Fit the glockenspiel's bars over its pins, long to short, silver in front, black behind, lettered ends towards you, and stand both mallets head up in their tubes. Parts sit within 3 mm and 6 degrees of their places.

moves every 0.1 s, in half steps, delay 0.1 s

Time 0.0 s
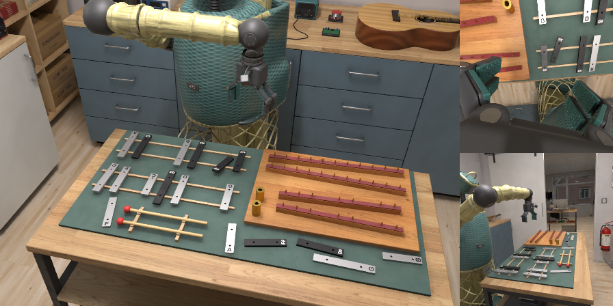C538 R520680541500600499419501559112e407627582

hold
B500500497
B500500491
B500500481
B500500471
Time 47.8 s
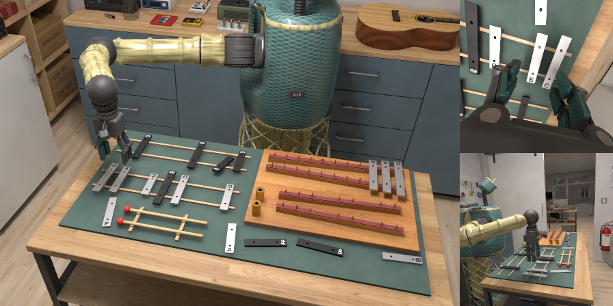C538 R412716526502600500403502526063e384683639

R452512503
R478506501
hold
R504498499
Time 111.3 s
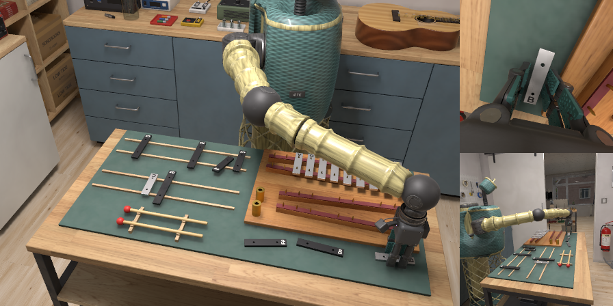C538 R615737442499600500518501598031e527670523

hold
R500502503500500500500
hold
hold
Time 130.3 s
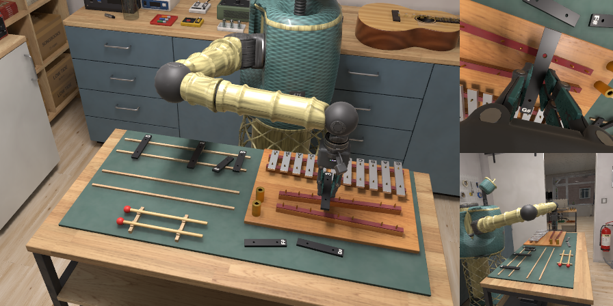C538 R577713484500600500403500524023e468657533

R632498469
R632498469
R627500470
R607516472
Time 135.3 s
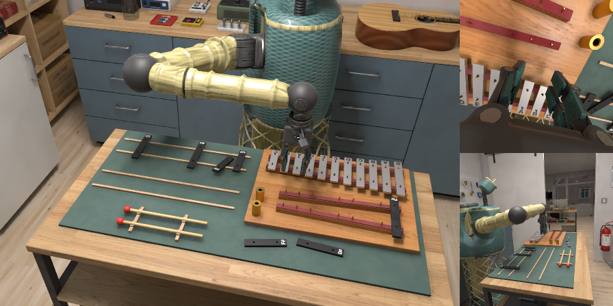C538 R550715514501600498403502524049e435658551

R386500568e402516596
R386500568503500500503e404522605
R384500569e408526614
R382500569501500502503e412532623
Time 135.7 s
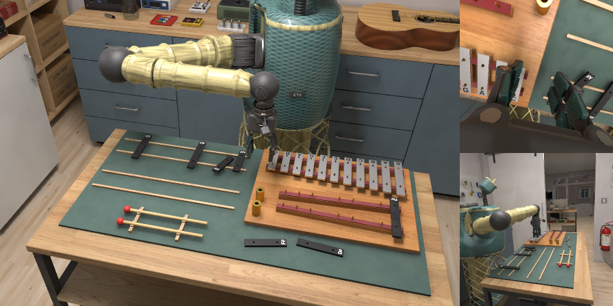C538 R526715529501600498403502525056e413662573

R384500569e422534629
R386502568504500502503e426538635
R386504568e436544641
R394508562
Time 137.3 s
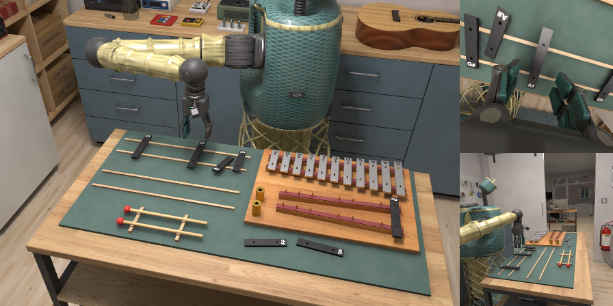C538 R477718558501600499403501526063e385681634

hold
R502500499
R502502499500498500478
R500516493
R496536485500500500474
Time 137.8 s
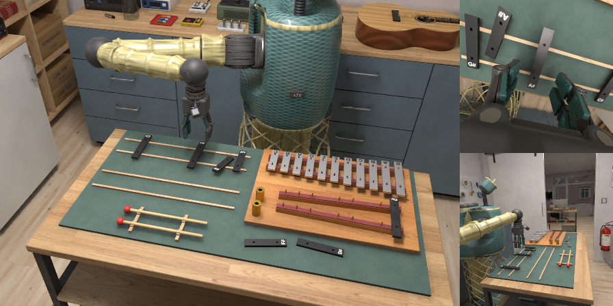C538 R477719558501600499403501526061e385681633

R495556484
R495566486
R498556494
R500540497
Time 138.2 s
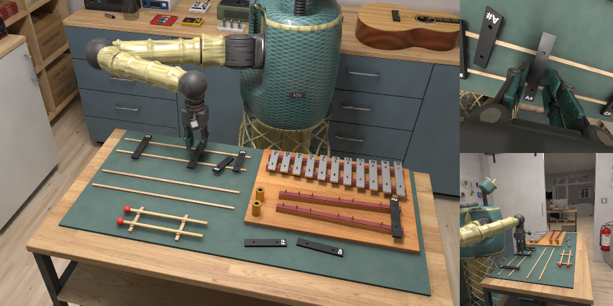C538 R476730555501600500403501526035e385682633

R502522499
R501508502
R501500502
hold
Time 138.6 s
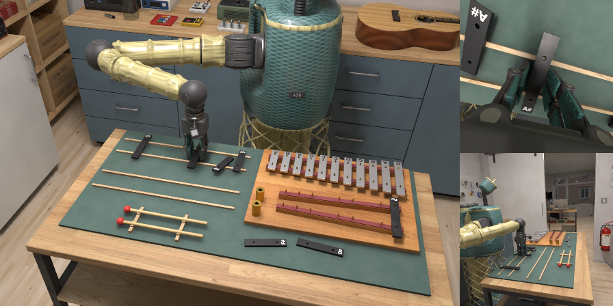C538 R476736555501600500403501525035e385683633

R502498499500500500479
hold
hold
hold
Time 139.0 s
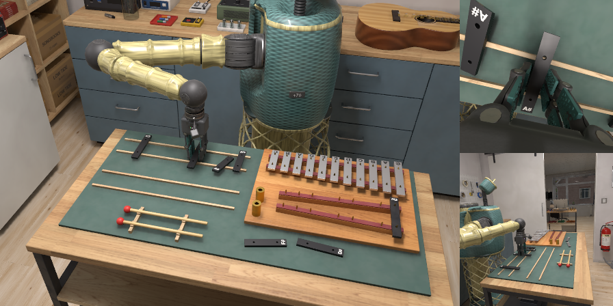C538 R476735555501600500403501525023e385683633

hold
hold
R500474500
R504444499
R518416491
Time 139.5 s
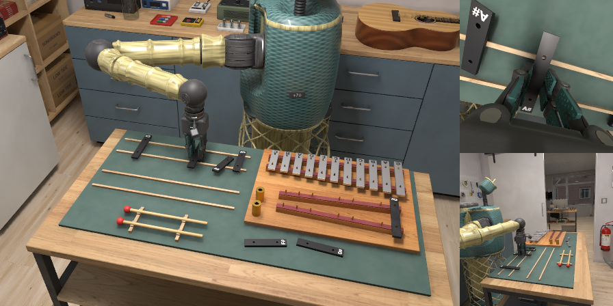C538 R476734555501600500403501525023e385683633

R539406478
R572426459e525456394
R601458442
R615486434500498500500
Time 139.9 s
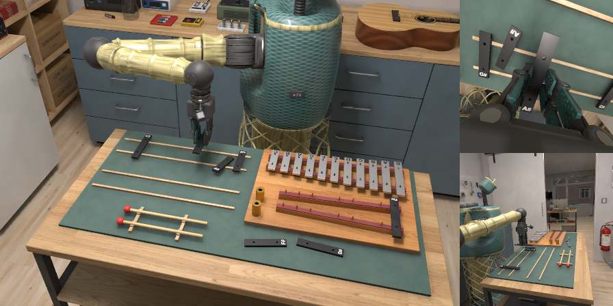C538 R484716550501600499403501526023e388676620

R617494432
R620498433
R618500431e578470371
R618500431e588476377
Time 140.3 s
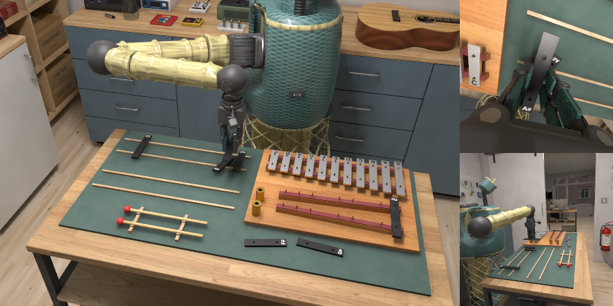C538 R509714536500600500403500525023e401665589

R618498431e594476385
R620498433e598476394
R618498434e600482403
R618500431497498500500
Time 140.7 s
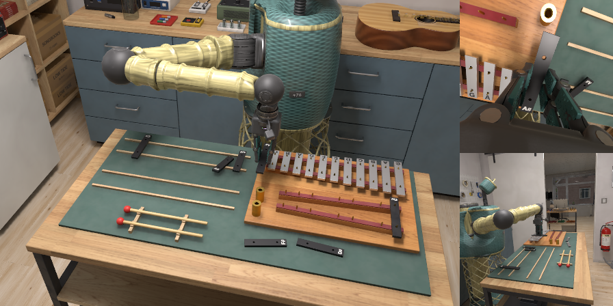C538 R534713521500600500403500525023e422659563

R618498431
R618500431
R617498432e611496432
R617500432e615504436
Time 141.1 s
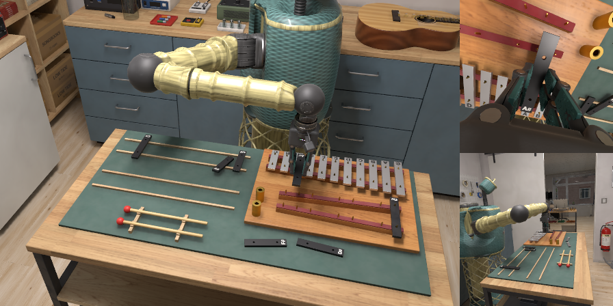C538 R559713506500600500403500524023e446656544

R618500431
R617498432
R617498432
R618500431
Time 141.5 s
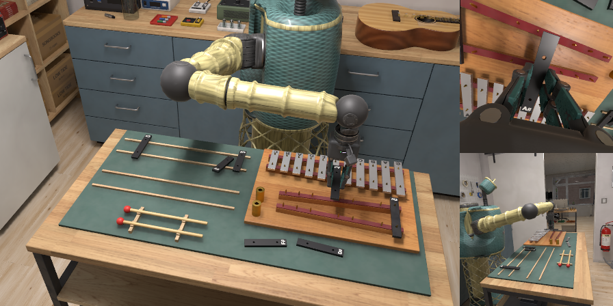C538 R585712491500600500403500524023e472655532

R612504433
R592520446
R567536460
R536544475
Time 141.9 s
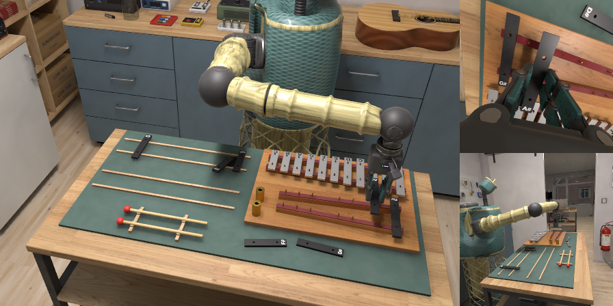C538 R608714478500600500403500524023e498657525

R512540489
R499526498
hold
hold
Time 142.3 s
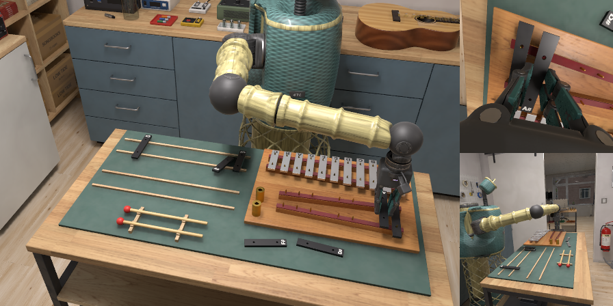C538 R613722475500600499403501524023e503661524

hold
hold
R498504497
R499508496
R500512497
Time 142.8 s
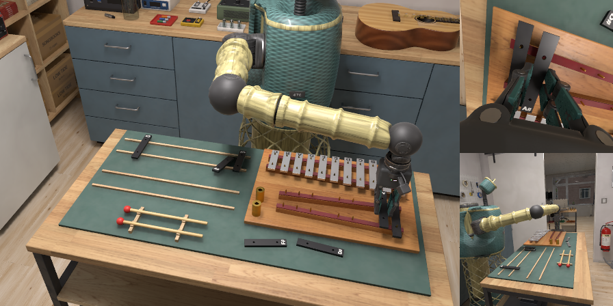C538 R613722475500600499403501524023e503661524

R500514500
R498518501
R498524501
R498530501
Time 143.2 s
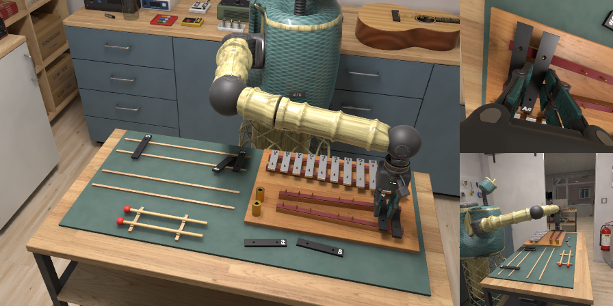C538 R613723474501600499403501524023e503662524

R500534500
hold
R501534502
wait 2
R501520502
R501506502
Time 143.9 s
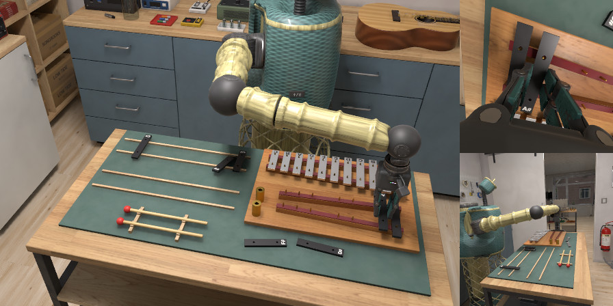C538 R613723474501600499403501524023e503662524

R501494502
R501484502e500500500
hold
R500494500
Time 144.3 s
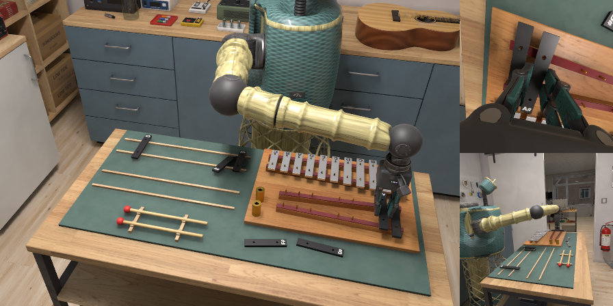C538 R613722474500600499403501524023e503662524

R497498500
hold
hold
hold
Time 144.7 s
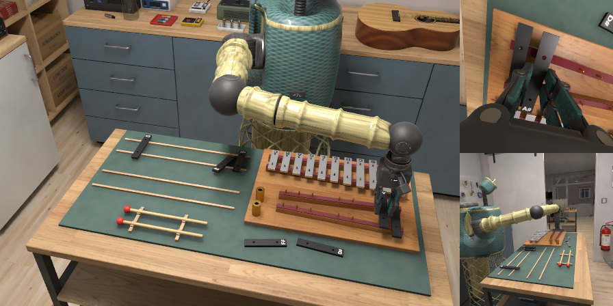C538 R613721474501600499403501524023e503662524

R501506502
R501512502
R501516502
R501516502
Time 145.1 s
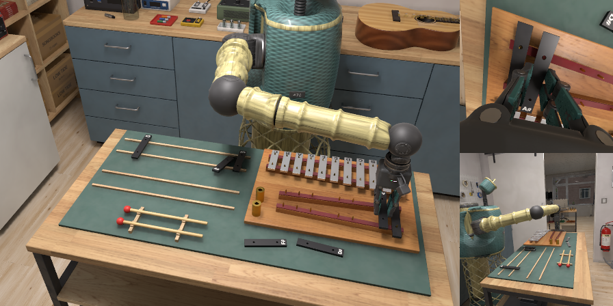C538 R613723474500600499403501524023e503662524

R501516502
R501516502
R500514500
R500510500
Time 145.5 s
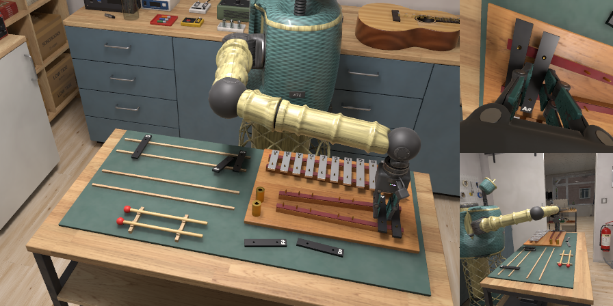C538 R613726475500600499403501524023e503664523

R500504500
hold
hold
R500504500500498500510
R500504500500498500504
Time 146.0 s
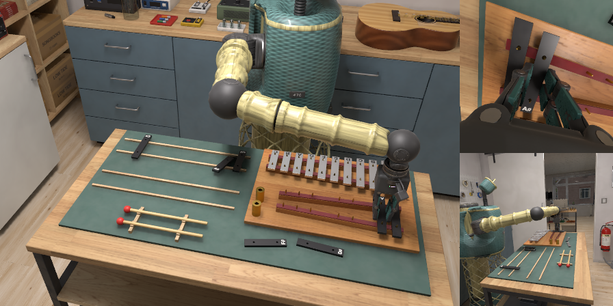C538 R613727475501600499403501524023e503664523

hold
hold
R501486502
R501464502
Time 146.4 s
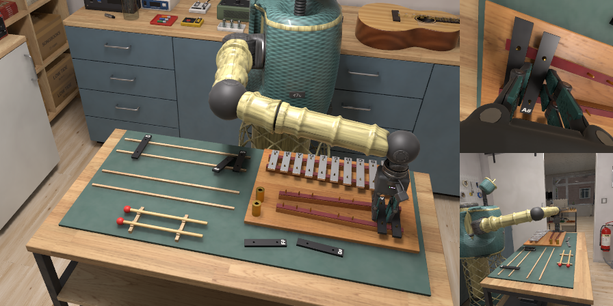C538 R613728475501600499403501523028e503665523

R483446508
R451438524500500500503
R418448541500500500504
R395472554
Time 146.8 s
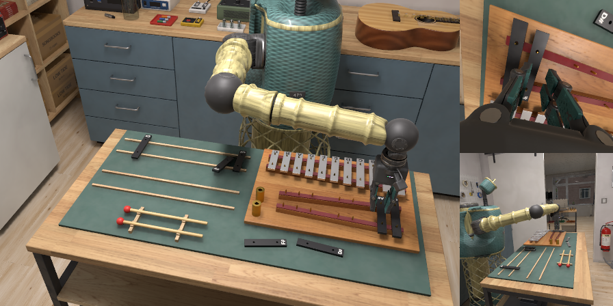C538 R608718477500600499403501523030e498659525

R386494558503500500503
R383500558
R382502559e377506542
R380500560501500502503e379508548
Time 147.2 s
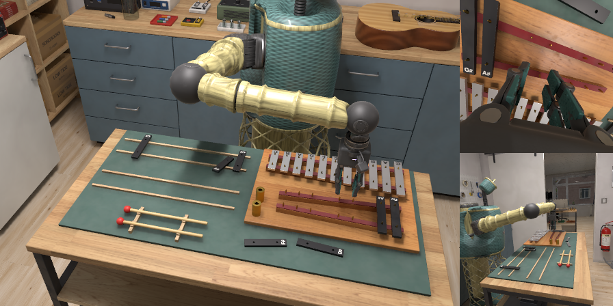C538 R585714489501600499403501523035e472656532

R380502560501500502505e378508557
R380500560e382508563
R383500560503500500503
R383500560
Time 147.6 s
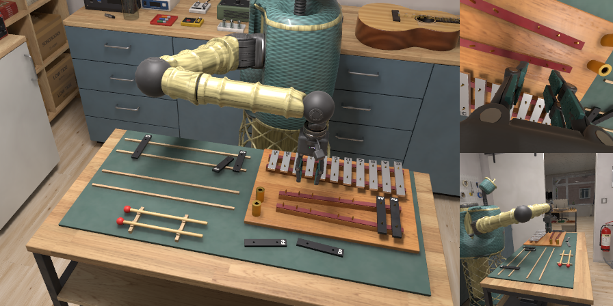C538 R559714502501600498403501523040e446658544

R383500560
R383500560e399518588
R380502560501500502505e402524596
R382502559e408524601
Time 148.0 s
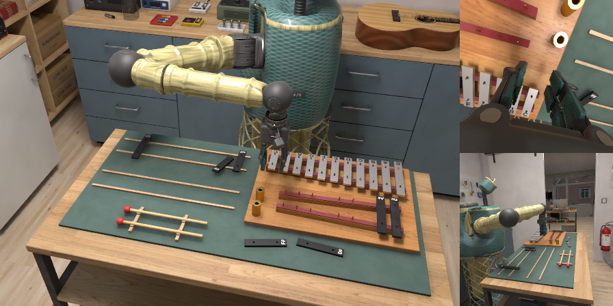C538 R534714515501600498403502523043e422660562

R384500559e413524608
R384500559e418530614
R383500560503500500505
R383500560
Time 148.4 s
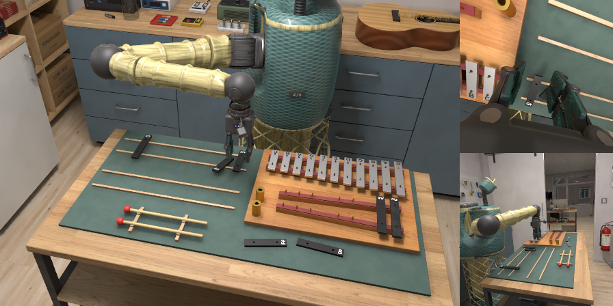C538 R508714527501600498403502523048e403666586

R383500560
R384500559502500503503
R382500559502500503505
R382500559501500502500
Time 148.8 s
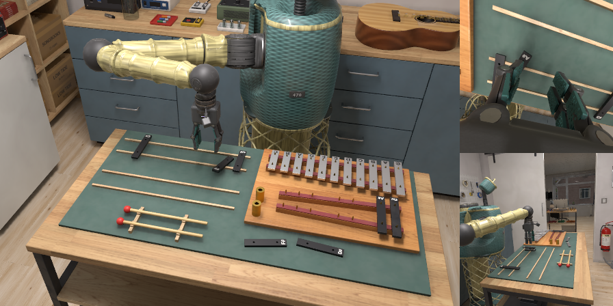C538 R483714540501600499403502524056e389674615

R381500562501500502503
R383500560501500502500
R383502558
R383506558
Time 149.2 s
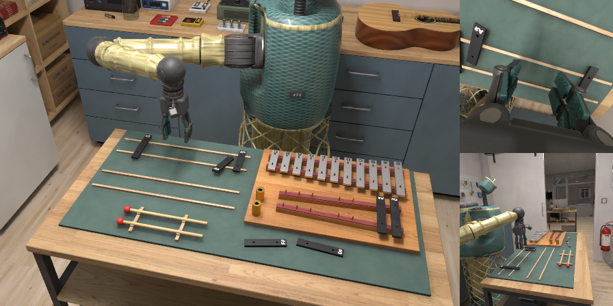C538 R457714553501600499403502524061e383685645

R391510554501500502504e507540612
R406514548
R427516540
R450516527
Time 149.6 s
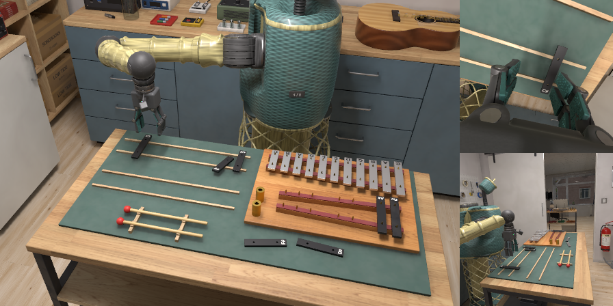C538 R434716565502600499403502524065e385694669

R471510514
R488504504
R498500501
hold
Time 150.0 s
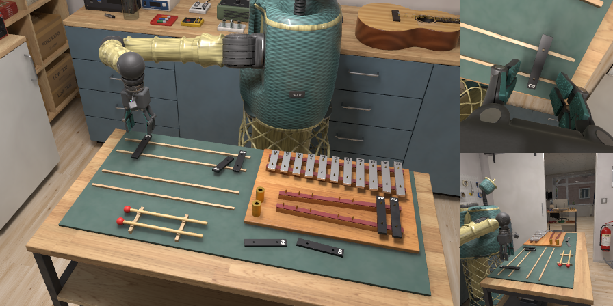C538 R427719569501600499403501524065e386697676

hold
R501522494500500500475
R497546490500500500470
R496558491
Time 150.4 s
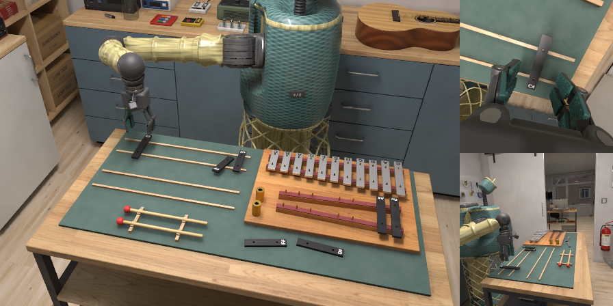C538 R427721568501600499403501524059e386697676

R498562494
R500552497
R503534500
R503518500
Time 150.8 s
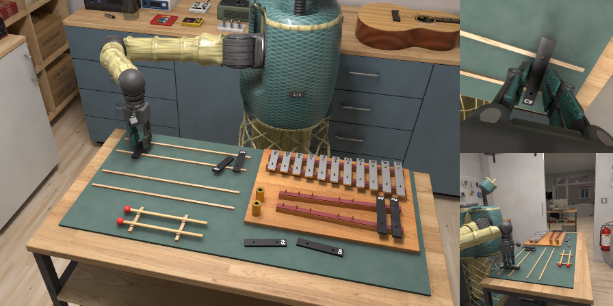C538 R426733567501600500403501524035e387698678

hold
R500500500
R500498500500500500480
hold
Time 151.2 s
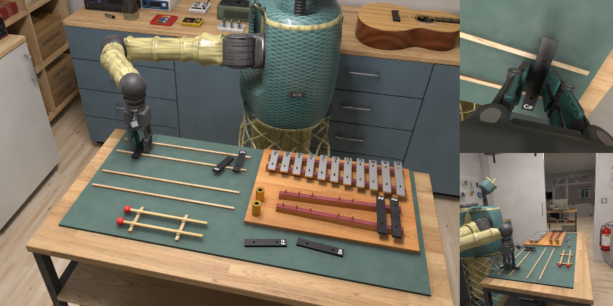C538 R426736567501600499403501524035e387698679

hold
hold
hold
hold
R501474502
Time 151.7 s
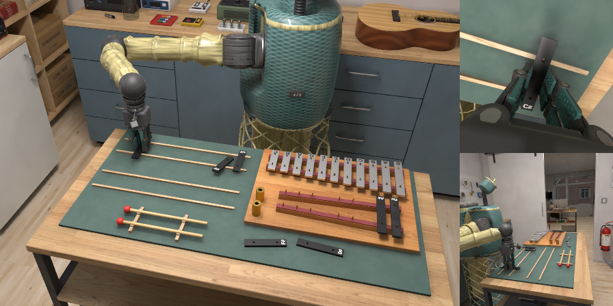C538 R426736567501600500403501524023e387698679

R504444499
R518414491
R539404478
R572424463
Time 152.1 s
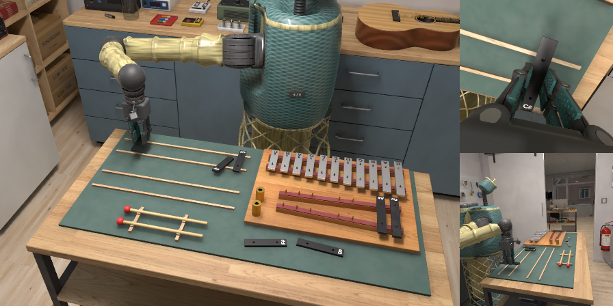C538 R427725566501600499403501524023e386697675

R603458448
R619484438
R622494436
R622498436
